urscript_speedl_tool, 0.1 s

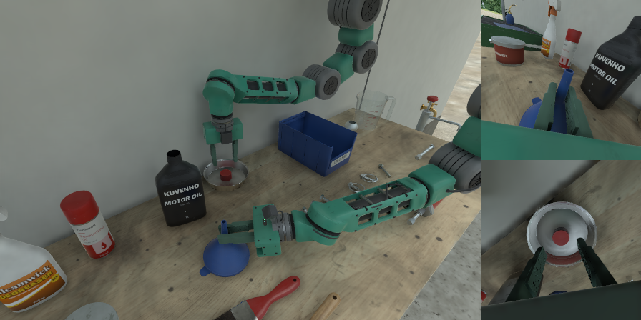R -58 485 675, 0 100 0, 95 0 30, 56. L -62 485 385, -99 14 -1, -1 0 100, 17. Base. Camera 567, -1 58 81, 100 2 0

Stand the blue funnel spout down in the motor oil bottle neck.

speedl(in_tool([0.000, 0.000, 0.000, 0.00, 0.00, 0.00]), a=5) # right
rq_move(118) # right
speedl(in_tool([0.108, 0.000, -0.015, 0.02, 0.05, 0.12]), a=5) # left
rq_move(224) # left
set_base([0.000, 0.000, 0.00])
